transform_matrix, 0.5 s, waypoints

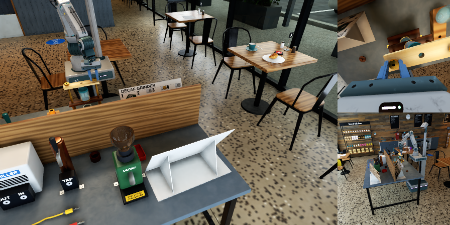R 446 54 313, 0 0 -100, -20 -98 0, 27. Base. Camera 1790 10 949, -75 31 -58, 38 92 -1
matrix: 0.979 -0.204 -0.003 0.446 -0.204 -0.979 0.001 0.054 -0.003 0.000 -1.000 0.313; gripper: 0.027
base: 0.000 0.000 0.000

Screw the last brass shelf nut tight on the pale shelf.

matrix: 0.226 -0.974 -0.001 0.446 -0.974 -0.226 0.003 0.054 -0.003 0.000 -1.000 0.313; gripper: 0.000
